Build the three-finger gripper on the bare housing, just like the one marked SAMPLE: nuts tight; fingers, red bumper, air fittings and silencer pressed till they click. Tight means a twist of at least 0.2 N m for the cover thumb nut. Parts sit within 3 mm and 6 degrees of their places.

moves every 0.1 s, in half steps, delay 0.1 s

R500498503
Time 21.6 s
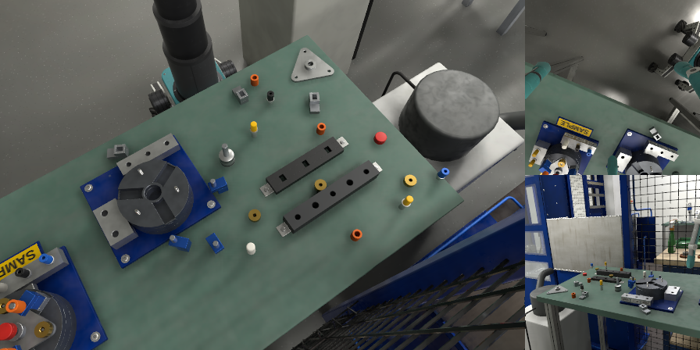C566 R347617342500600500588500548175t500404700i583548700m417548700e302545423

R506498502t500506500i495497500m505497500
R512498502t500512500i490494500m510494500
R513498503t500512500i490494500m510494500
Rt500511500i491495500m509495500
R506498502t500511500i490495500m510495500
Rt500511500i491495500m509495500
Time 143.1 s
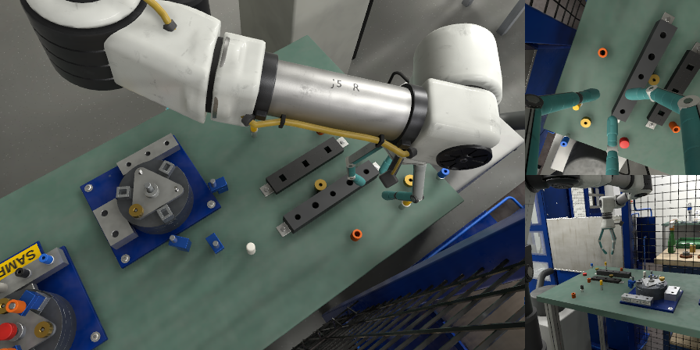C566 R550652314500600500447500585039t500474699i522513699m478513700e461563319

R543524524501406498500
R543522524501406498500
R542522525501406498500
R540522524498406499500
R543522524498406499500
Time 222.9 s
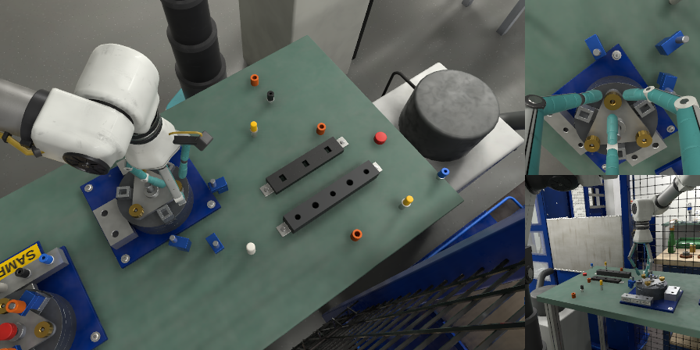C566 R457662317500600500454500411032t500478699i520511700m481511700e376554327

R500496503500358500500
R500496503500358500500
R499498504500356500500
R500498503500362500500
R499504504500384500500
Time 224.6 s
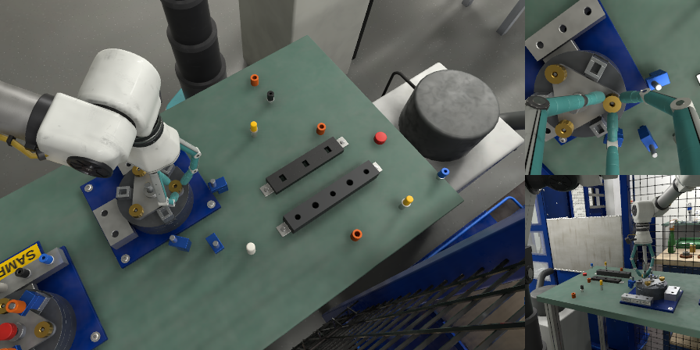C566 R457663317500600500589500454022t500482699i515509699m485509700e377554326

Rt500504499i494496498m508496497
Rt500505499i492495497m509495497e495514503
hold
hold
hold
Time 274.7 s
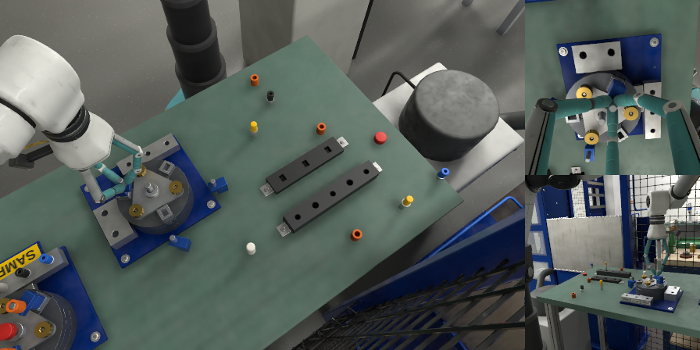C566 R435656316499600501503499600004t500492698i507504699m492505699e361541340

R502494504t500500499i500499500m501500500
Rt500499500i501500500m499500500
Rt500499499i501501499m499501499
Rt500499500i501501499m499501499
Rt500498500i502501500m498501500
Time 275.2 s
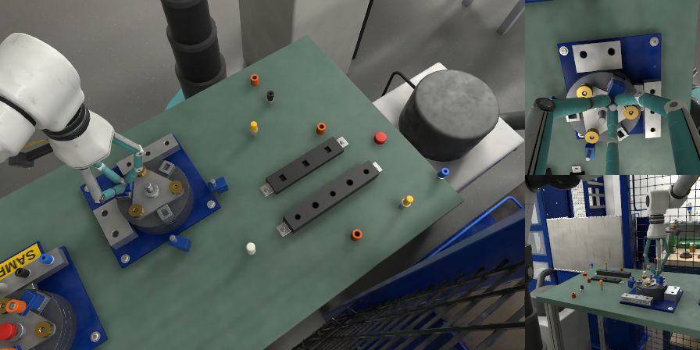C566 R435655316499600501503499600009t500490698i509505699m490506699e361541340

Rt500495501i504503501m496502501
Rt500495501i504502501
Rt500496501i504502500
R500496503i502501500
R502478501t500499500
R504458498500498500500t500498500i502501500m498501500
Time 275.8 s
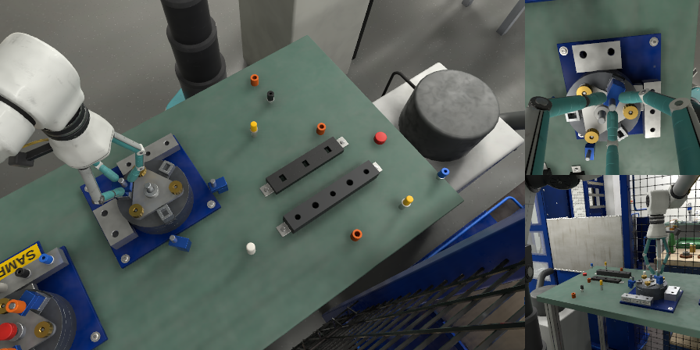C566 R435655316499600501503499600019t500484699i514508699m486508699e361541340

R517446486500488500500t500498500
R533450470500478500500
R553466450498466499500
R565486437498458499500
R571504429498452499500
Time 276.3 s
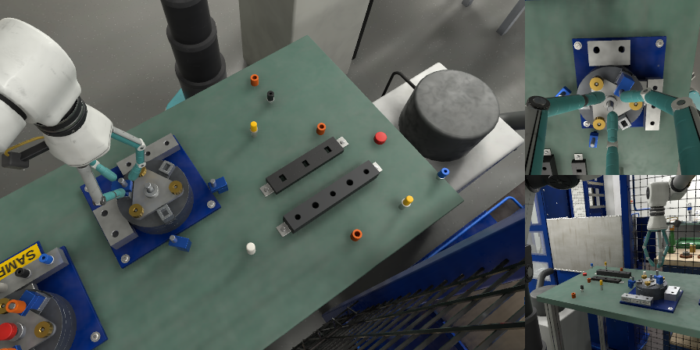C566 R439647312499600501494499600024t500482699i516509699m484509700e362541339

R571520429500450500500
R567536434500450500500
R559550443498450499500
R544558458498450499500
R529564475498452499500
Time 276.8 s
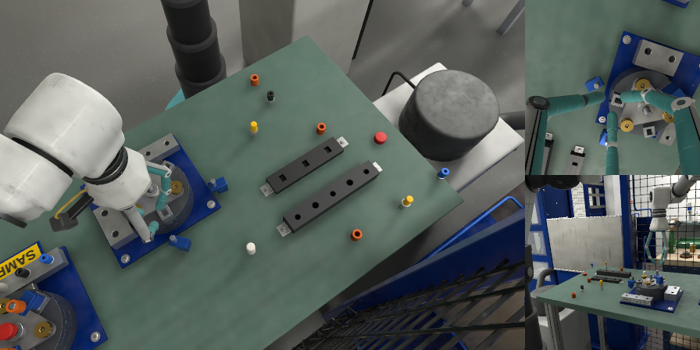C566 R453652298500600501461499592024t500482699i516509699m484509700e374550328

R515562489498466499500
R508558497
R501538498
R500520503
hold
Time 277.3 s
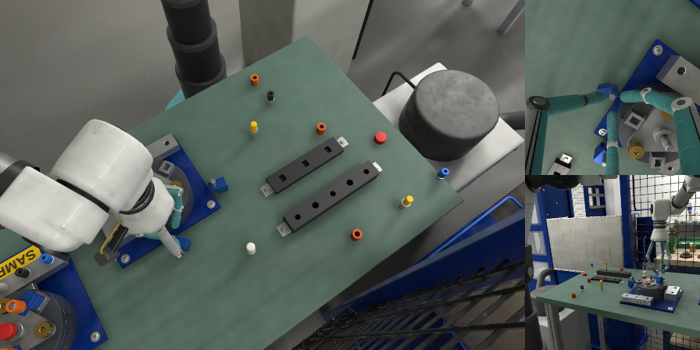C566 R457664294500600501442499581024t500482699i516509699m484509700e381555324

hold
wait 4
R497496503
hold
hold
hold
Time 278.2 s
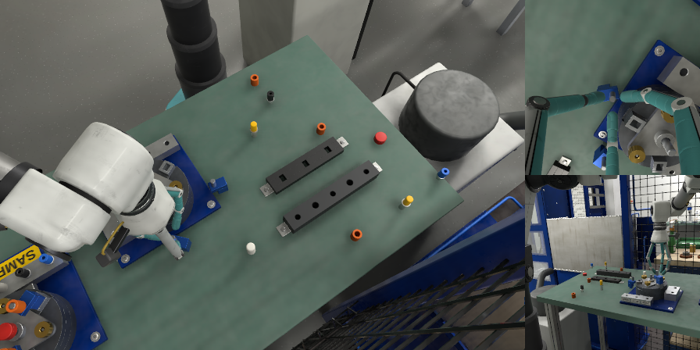C566 R457665294500600500442500581024t500482699i516509699m484509700e381555324

R499512504
R499526504
R499536504
R500536503
hold
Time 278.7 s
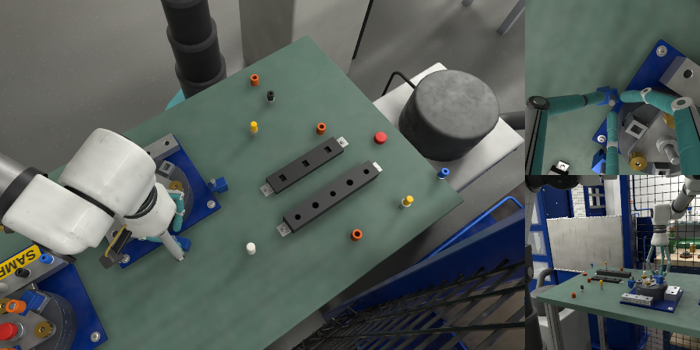C566 R457669294500600500442500581024t500482699i516509699m484509700e382556323

R502512504
hold
Rt500502500i498499500m502499500
Rt500505500i496498500m504497500
hold
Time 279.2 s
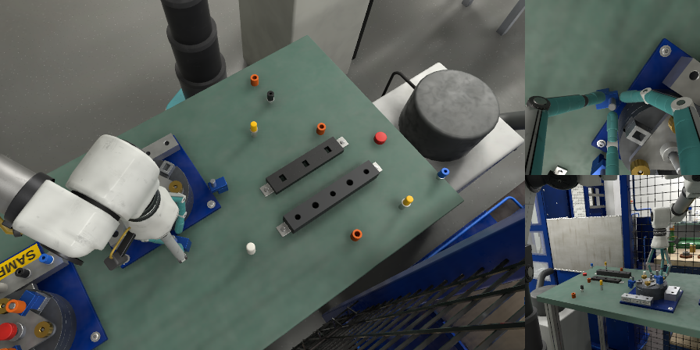C566 R457672294500600500442500581022t500483699i515509699m485509700e383558323

Rt500505500i496498500m504497500
Rt500505500i496498500m505498500
Rt500505500i496497500m505498500
Rt500505500i496497500m505498500
Rt500501499i498499499m502499499
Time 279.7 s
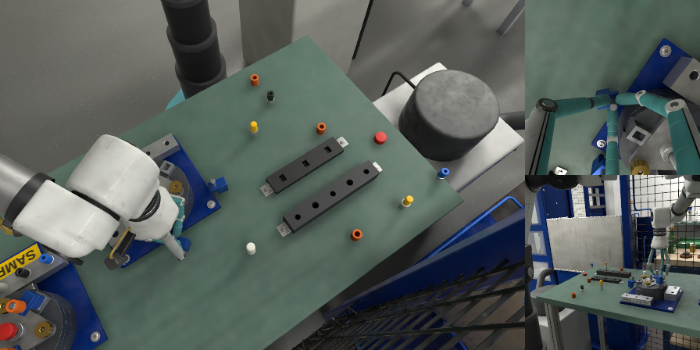C566 R457672294500600500442500581008t500491700i510506700m491505700e383558323

Rt500505498i493496497m507496497
Rt500509496i488493494m512493494
Rt500511496i486492494m514492494
hold
hold
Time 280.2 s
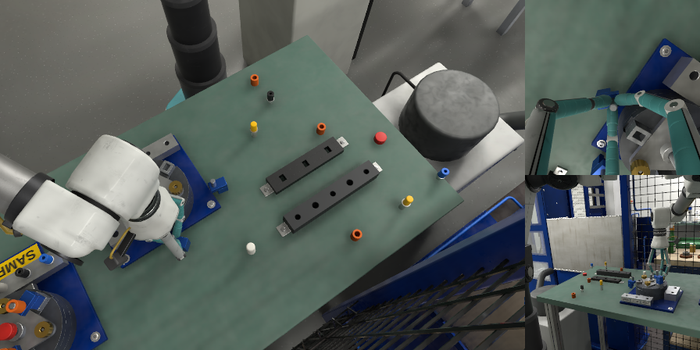C566 R457672294500600500442500581005t500492699i509505699m492504699e383558323

R499476504t500509497
R499456504
R498428509500502500500
R494412516500510500500
R488404532500532500500
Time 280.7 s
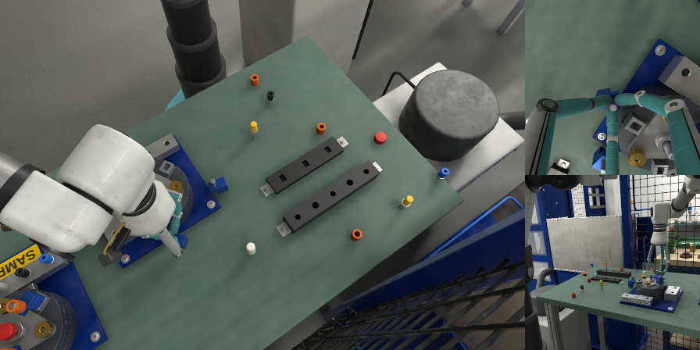C566 R457665294500600500442500582005t500492699i509505699m492504699e381556324

R481406547499556502500e455470528
R476418559499576502500
R475434563500584500500
R476452559502588501500
R481466550502584501500
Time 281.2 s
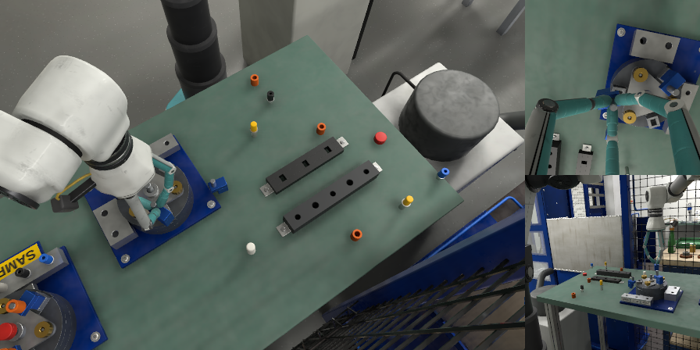C566 R453649303500600499481501598005t500492699i509505699m492504699e373549329

R488478532502562501500
R494488519
hold
hold
hold
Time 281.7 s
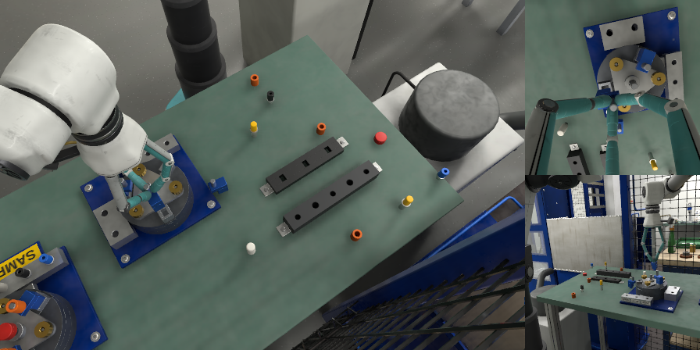C566 R451646308500600500514500599005t500492699i509505699m492504699e369547332

hold
R500510503500500497500
R500522500500500494500
R500530500500500494500
R499532502
R500528503
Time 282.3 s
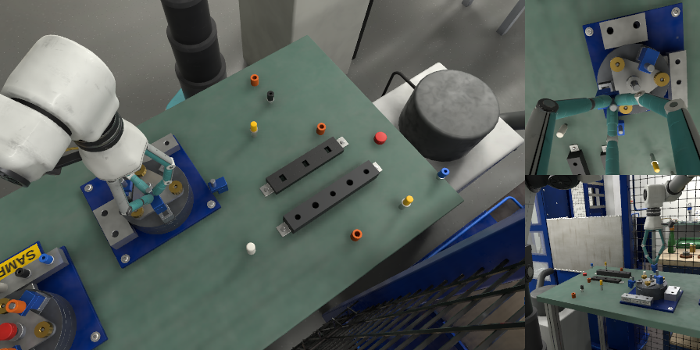C566 R451649308502600500514500599005t500492699i509505699m492504699e369547332

R500522503
R500516503498500499500
R500512503i486494495m514493494
R499512504
R500510503
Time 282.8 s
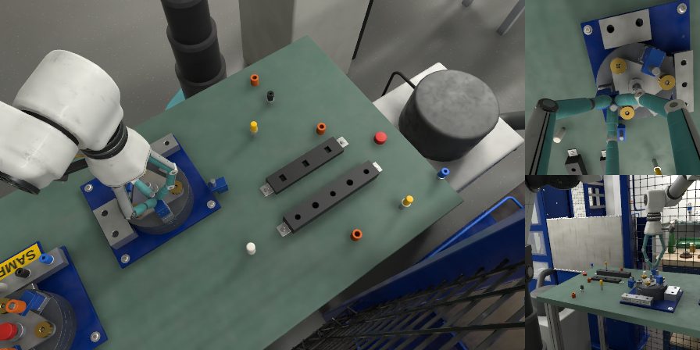C566 R451654308503600500514500599005t500492699i509506699m492504699e370547331

R500508503
hold
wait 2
Rt500511496i484491493m517491493
Rt500517493i476486489m525487488
R499504504t500518493i475486488
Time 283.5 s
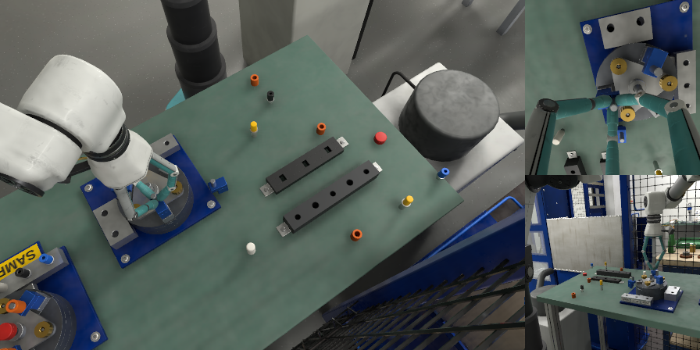C566 R451655308503600500514500599005t500493699i509506699m493504699e370548331

R499510504m526487487
R499516504t500517493
R499520502
R500524500
R500528500
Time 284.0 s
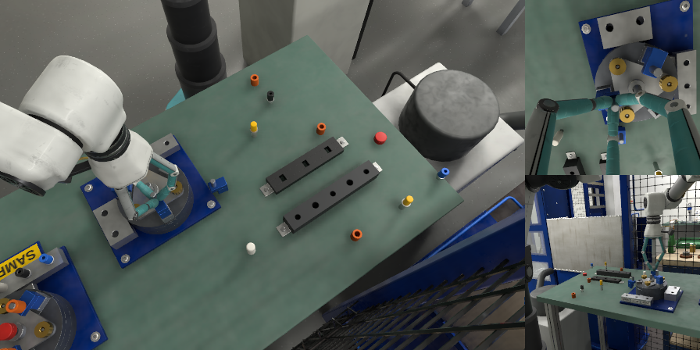C566 R451656308503600499514500599003t500494698i509506699m494504698e371548331

Rt500517493i475485488m524486488
hold
R499518502
R499508502
R499500502
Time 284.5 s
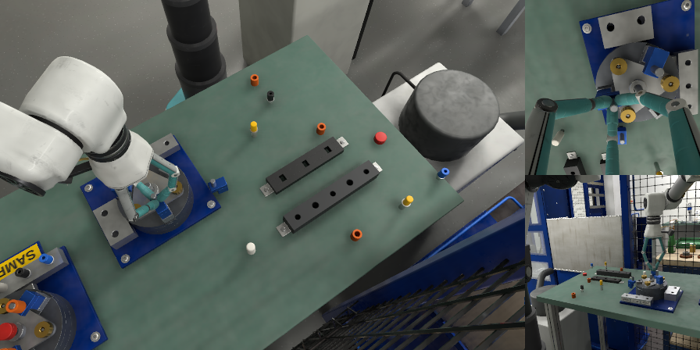C566 R451657308503600499514500599003t500493698i509505698m494504698e371548330

R497492503
R497488503
R499486504
hold
hold
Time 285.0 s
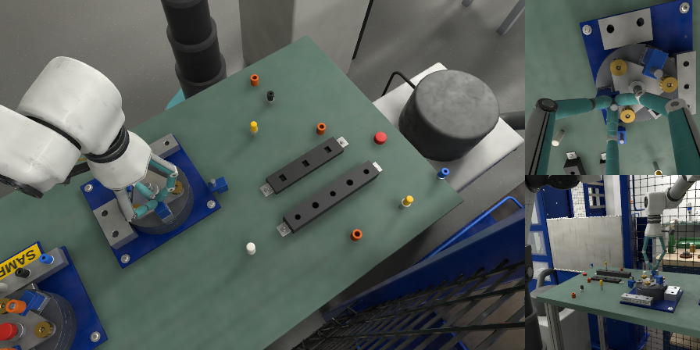C566 R451656308503600500514500599004t500493698i509505698m494504698e370547331

hold
R500492503t500513495i481489492m518489492
R500496503t500505499i493496498m506496498
Rt500499500i501500500m499500500
Rt500499500i501501500m499501500
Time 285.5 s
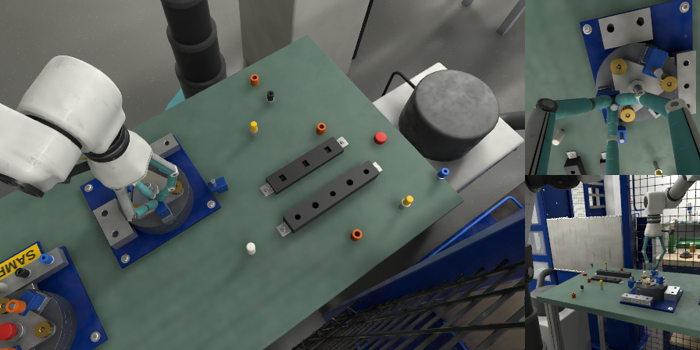C566 R451656308503600500514500599005t500492698i510506699m493504699e370547331

Rt500498499i501501499m499501499
Ri501501499m499501499
Rt500496500i503501500m497502500
Rt500497500i503501500
R499488504t500496501m496502501
R502470504t500497501i500501500
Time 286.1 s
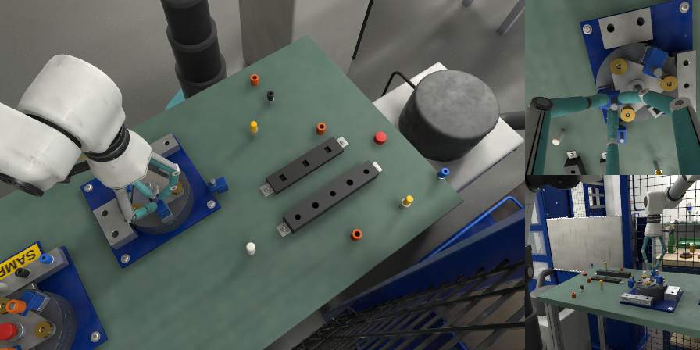C566 R451655308503600500514500599015t500487698i514508699m489507699e370547331

R512456510t500495501i501501500m496502500
R530450520500502500500i501501501
R554464535500504503500m498501500
R576488549500504503500
R591516557500506503500
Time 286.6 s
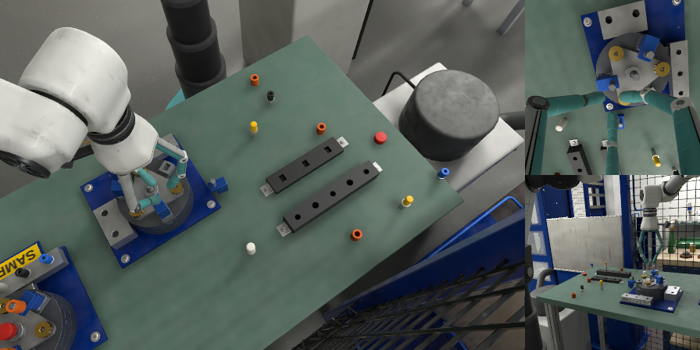C566 R456648311502600500515500599023t500482699i516509699m485509699e371547330

R594538559500506503500
R584554553500508503500
R564564542500506503500
R542566528
R521560518500504500500
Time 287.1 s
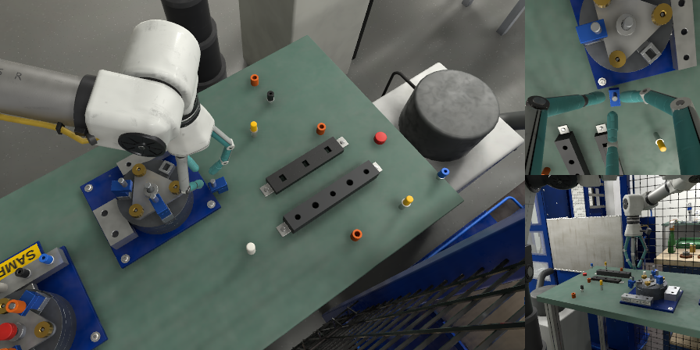C566 R472657321500600500519500598023t500482699i516509699m484509699e386558321

R509546511500502500500
R502526507
hold
hold
hold
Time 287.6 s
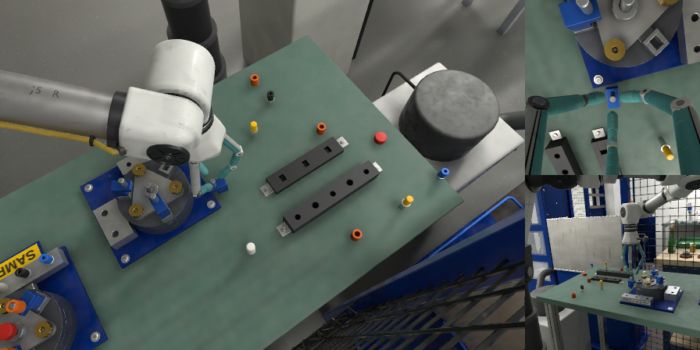C566 R474665322500600500520500598023t500482699i516509699m484509699e391562320

hold
R499512502
R499526502
R499536502
R500534503
R500524503
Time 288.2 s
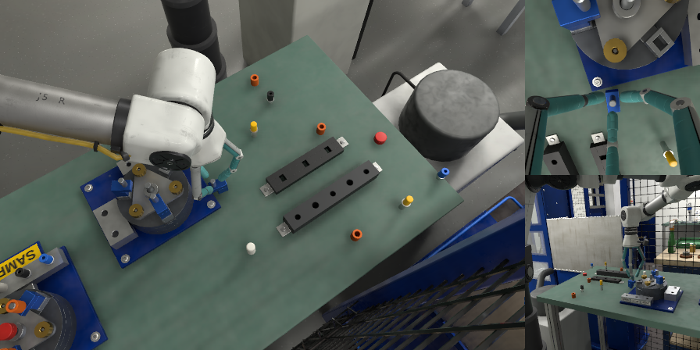C566 R474669322500600500520500598023t500482699i516509700m484509699e391564319

hold
hold
Rt500502500i498499500m502499500
Rt500504500i496498500m504498500
Ri496498500
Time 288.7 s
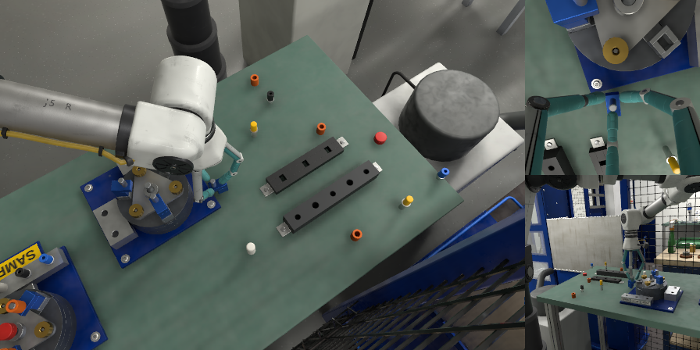C566 R474672322500600500520500598021t500483699i515508700m485509699e392565319

Rt500504500i496498500m504498500
Rt500504500i496497500m504498500
Ri496497500m503498500
Rt500504500i496497500m504498500
Rt500504500i499500500m504498500
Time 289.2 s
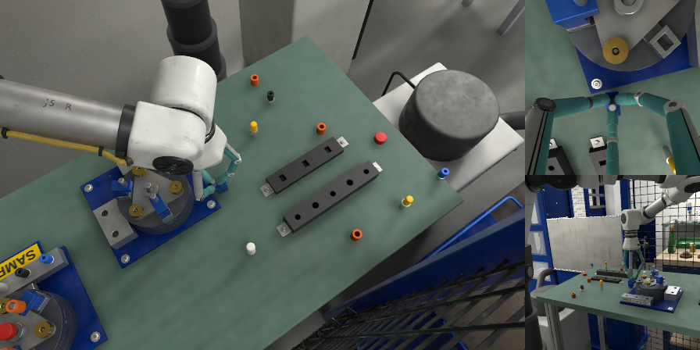C566 R474672322500600500520500598008t500489699i509505700m491506699e392565319

Rt500501500i497498499m502499499
Rt500504498i491495496m507495497
Rt500508497i486492494m511493495
Rt500506497i489495495m509495496
Ri490495496
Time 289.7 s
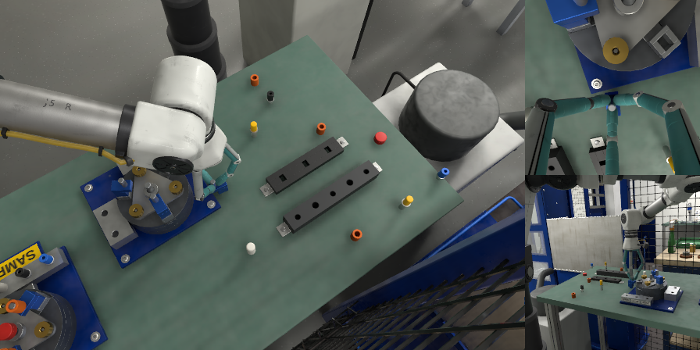C566 R474672322500600500520500598005t500490699i507504699m491505699e392565319

Rt500506498m510495496
hold
hold
R497476503t500507498m511495496
R493458505500498500500i489494496
R485440505500486500500t500507497m511494495
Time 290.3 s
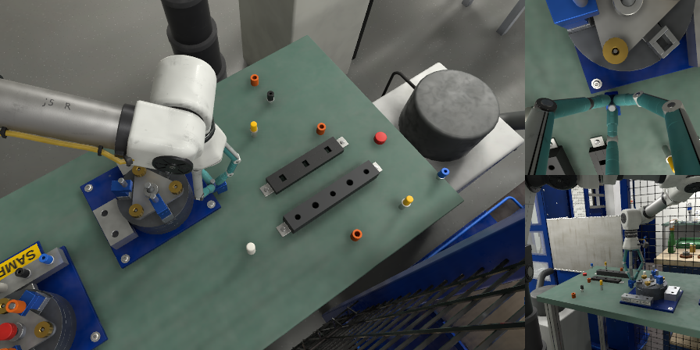C566 R474670322500600500520500598005t500491699i507504699m492505699e392565319

R474434509500470500500i488494495
R462430507500458500500t500508497i487493495m513493495
R451428511500452500500t500509497i486493494
R441426510500450500500
R437424512500450500500m513493494e425446541
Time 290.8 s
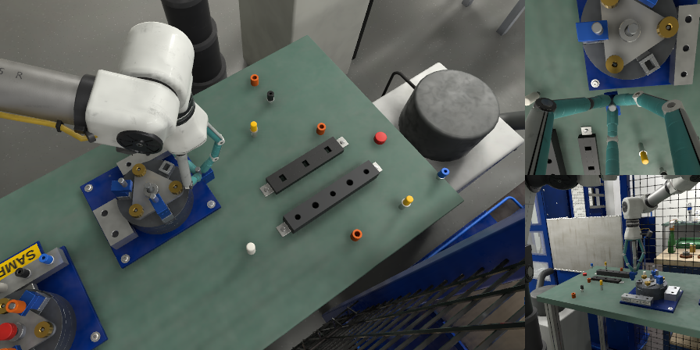C566 R467658323500600500498500600005t500491698i507504699m492505699e384558322

R434426512500450500500e424452548
R436432514500452500500
R439444513500452500500
R444458513502454501500
R455484509502466501500
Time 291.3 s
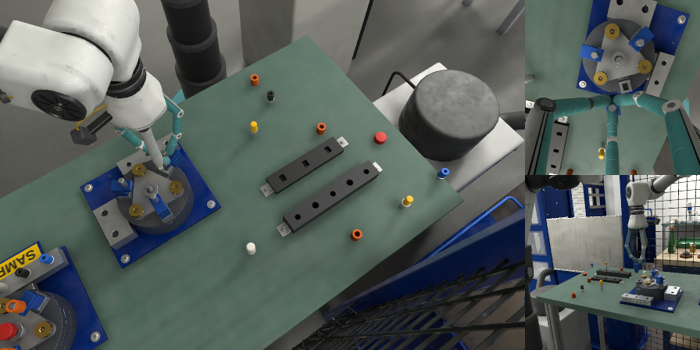C566 R455645324500600500465501594005t500491698i507504699m492505699e371548331

R468508507502480501500
R482516506
hold
R497504503
hold
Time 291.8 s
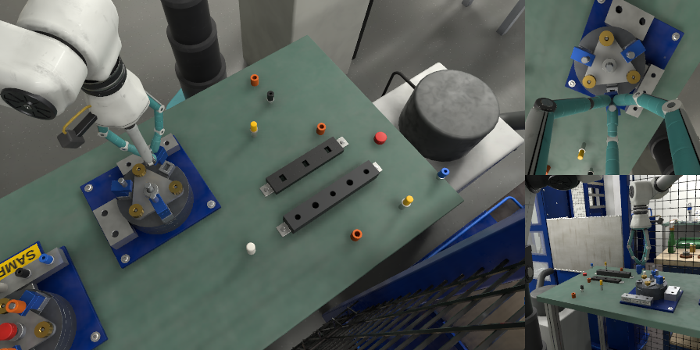C566 R450645325500600500454500589005t500491698i507504699m492505699e366544335

hold
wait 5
R503510503502504501500
R504524501506508502500
R502532501
R502534501
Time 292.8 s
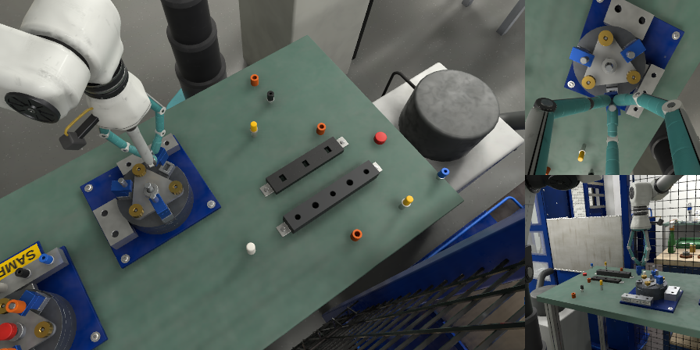C566 R450647325499600501455499589005t500491698i507504699m492505699e367545334

R500528503
R499522504
R500516503
R500512503
R502512504
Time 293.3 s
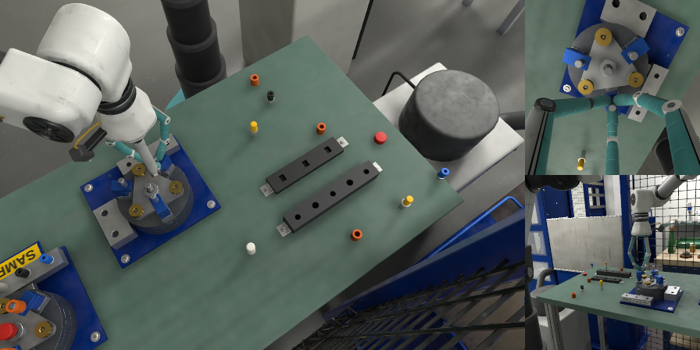C566 R450653325499600503457497590005t500491698i507504699m492505699e369547332

R502512504
hold
R500504503
hold
hold
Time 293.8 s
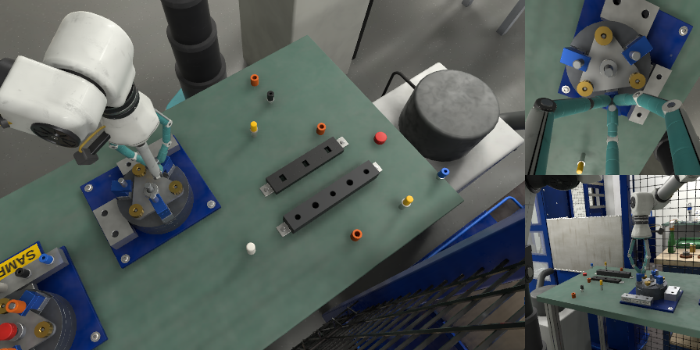C566 R450655325499600503457497590005t500491698i507504699m492505699e370547331

Rt500513495i479490490m520488490
Rt500517494i475487488m524486488
R499504504
R499510504i475487488
R500516503m524486488
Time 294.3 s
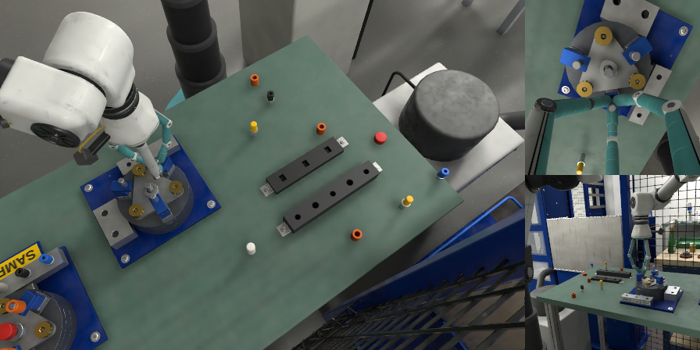C566 R450656325499600503457497590004t500491698i507503699m492504698e370547331

R500522503t500517493
R500526503
R500528503
R500528503
R500526503
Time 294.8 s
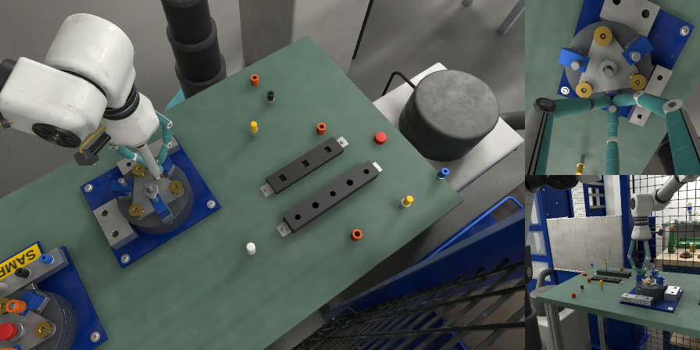C566 R450657325499600503457497590003t500492697i507503698m493504698e370547331

R500518503
R500508503
R500500503
R500492503
R500490503
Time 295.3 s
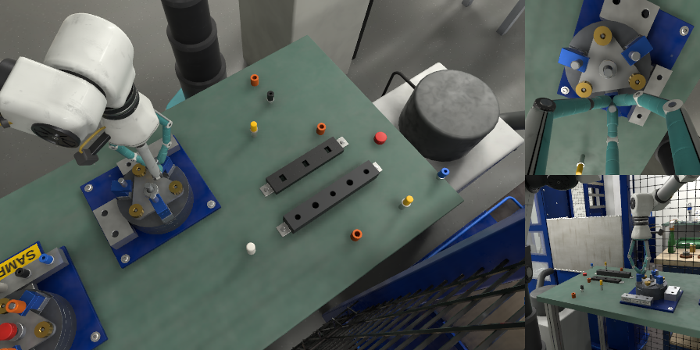C566 R450656325499600503457497590004t500492697i507503698m492504698e370547331

R500488503
hold
hold
hold
R502494504500500500500t500509497i487493495m513493495
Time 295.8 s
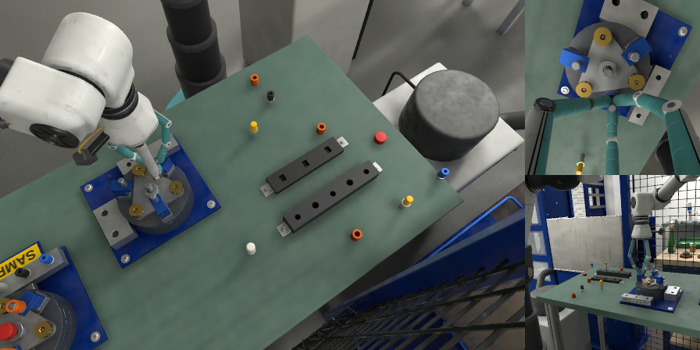C566 R450656325499600503457497590004t500491698i507503699m492504698e370547331

R502496504t500500499i499500500m500500501
Rt500499500i501500500m499500500
Rt500498500i501501500m499500500
R500498503t500498500i501501499m499501499
Rt500498500i501501499m498501499
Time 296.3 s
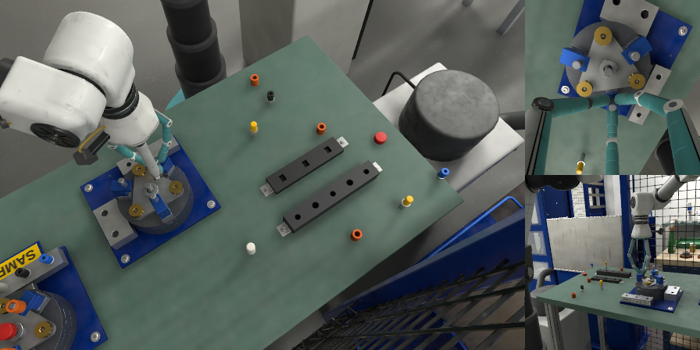C566 R450655325499600503457496590009t500489698i509505700m490505699e370547331

Rt500498500i502501499m497502499
Rt500499500m498501500
hold
Rt500498501i503502501m498501501
R499498504t500497501
Rt500497501i503502501m498501501
Rt500498501
hold
